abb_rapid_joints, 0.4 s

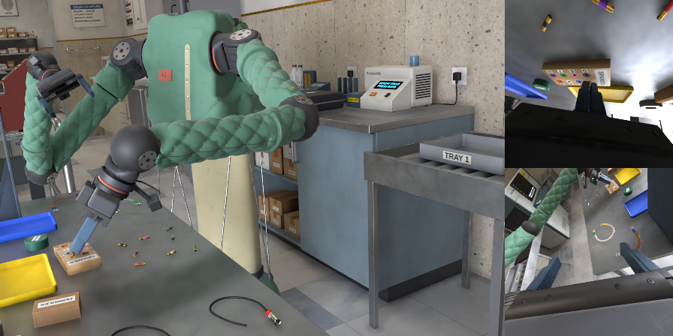R joints 33 31 -18 138 -109 83 25, 599 -73 249, 35 79 -51, 73 -57 -37, 110. L joints 65 39 -59 66 -91 66 139, 1036 317 40, 33 -50 -80, 84 55 0, 4. Torso joints 650. Camera 1652 966 374, -88 -41 -25, -40 91 -7
T_ROB_R: MoveAbsJ [32.7,30.8,-17.9,137.8,-109.3,82.9,25.1], vmax, fine, tool0;
T_ROB_R: g_MoveTo 110.0;
T_ROB_L: MoveAbsJ [65.4,39.2,-58.7,65.6,-90.7,65.6,139.3], vmax, fine, tool0;
T_ROB_L: g_MoveTo 3.7;
Set_torso [650.2];

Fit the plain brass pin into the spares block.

T_ROB_R: MoveAbsJ [32.6,30.8,-17.9,137.7,-109.3,82.9,25.0], vmax, fine, tool0;
T_ROB_L: MoveAbsJ [65.1,39.0,-58.7,65.2,-90.6,65.3,138.9], vmax, fine, tool0;
T_ROB_L: g_MoveTo 0.0;
